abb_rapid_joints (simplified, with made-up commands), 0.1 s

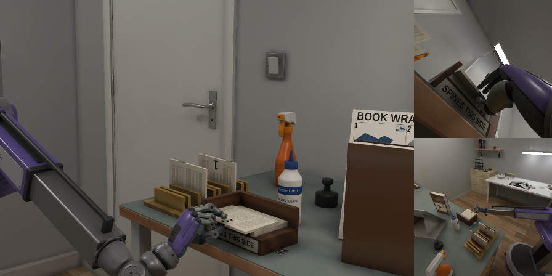R joints 25 69 273 127 -87 -124, 822 -132 58, 73 69 -7, -2 12 99, 16, tips 14 33 122, 23 65 122, 5 63 123, -8 29 71, -17 30 63. Torso joints 655. Base. Camera 1195 -1304 487, -32 93 -19, 94 33 1
MoveAbsJ [24.7,68.8,272.8,127.1,-87.5,-124.0], v10, fine, tool0;
g_MoveTo 16.2;
Set_thumb [13.9,32.6,122.1];
Set_index [23.4,64.7,122.5];
Set_middle [5.1,62.8,123.2];
Set_ring [-7.7,28.7,70.7];
Set_little [-17.2,30.5,62.7];
Set_torso [654.6];
Set_base [0.0,0.0,0.0];

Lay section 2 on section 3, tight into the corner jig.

MoveAbsJ [26.1,69.0,271.8,126.5,-88.5,-123.1], v150, fine, tool0;
g_MoveTo 17.1;
Set_thumb [15.0,32.1,121.5];
Set_index [23.6,65.1,122.5];
Set_middle [6.6,63.6,123.1];
Set_ring [-8.7,29.8,73.7];
Set_little [-17.1,31.5,66.7];
Set_base [0.1,-0.1,0.0];
